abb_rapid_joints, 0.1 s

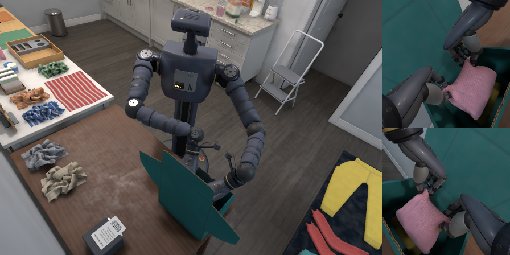R joints 79 -4 -89 76 34 -82 92, 601 135 155, 15 8 -99, 98 -13 14, 5, tips 15 29 124, 21 50 126, 3 48 126, -13 47 122, -28 49 110. L joints 60 35 -44 65 89 -73 -45, 654 214 153, 1 -12 -99, -48 87 -11, 3, tips 16 -36 125, 21 -54 127, 4 -54 125, -13 -49 122, -27 -49 109. Torso joints 704. Base. Camera 1152 131 1057, -70 -4 -71, -17 98 11
T_ROB_R: MoveAbsJ [78.9,-3.6,-89.2,75.9,33.9,-82.2,92.3], vmax, fine, tool0;
T_ROB_R: g_MoveTo 5.1;
T_ROB_R: Set_thumb [14.8,28.9,123.6];
T_ROB_R: Set_index [21.3,49.9,125.5];
T_ROB_R: Set_middle [3.3,48.2,125.8];
T_ROB_R: Set_ring [-12.5,47.3,122.0];
T_ROB_R: Set_little [-28.0,49.3,109.6];
T_ROB_L: MoveAbsJ [60.4,35.5,-44.4,65.3,88.7,-73.1,-45.5], vmax, fine, tool0;
T_ROB_L: g_MoveTo 2.7;
T_ROB_L: Set_thumb [16.4,-36.1,125.0];
T_ROB_L: Set_index [21.5,-53.6,126.6];
T_ROB_L: Set_middle [4.3,-54.0,124.7];
T_ROB_L: Set_ring [-13.1,-48.7,122.3];
T_ROB_L: Set_little [-27.3,-48.8,109.2];
Set_torso [703.9];
Set_base [0.0,0.0,0.0];

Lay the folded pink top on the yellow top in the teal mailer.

T_ROB_R: MoveAbsJ [76.2,-3.9,-89.7,75.4,30.6,-81.5,94.1], vmax, fine, tool0;
T_ROB_R: g_MoveTo 0.0;
T_ROB_R: Set_thumb [20.2,69.0,104.6];
T_ROB_R: Set_index [18.2,24.7,111.8];
T_ROB_R: Set_middle [5.3,35.5,118.3];
T_ROB_R: Set_ring [-12.5,47.5,121.9];
T_ROB_R: Set_little [-28.0,49.7,109.6];
T_ROB_L: MoveAbsJ [58.7,35.2,-44.6,64.5,88.4,-71.6,-47.8], vmax, fine, tool0;
T_ROB_L: g_MoveTo 0.0;
T_ROB_L: Set_thumb [21.5,-80.3,99.7];
T_ROB_L: Set_index [18.2,-25.4,112.9];
T_ROB_L: Set_middle [5.0,-44.1,119.9];
T_ROB_L: Set_ring [-12.4,-47.9,121.5];
T_ROB_L: Set_little [-28.0,-48.8,109.2];
